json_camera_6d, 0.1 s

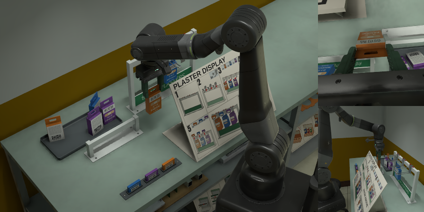R -21 -55 1794, 1 74 67, -77 43 -46, 55. Base. Camera 1363, -2 -74 -67
{"arm": {"position": [-0.021, -0.055, 1.794], "rotation": [0.633, 0.514, -0.579, -0.774, 0.432, -0.463], "gripper": 0.055}, "base": [0.000, 0.000, 0.000]}

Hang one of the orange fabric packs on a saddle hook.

{"arm": {"position": [0.014, -0.077, 1.823], "rotation": [0.632, 0.513, -0.581, -0.775, 0.437, -0.457], "gripper": 0.048}, "base": [0.000, 0.000, 0.000]}
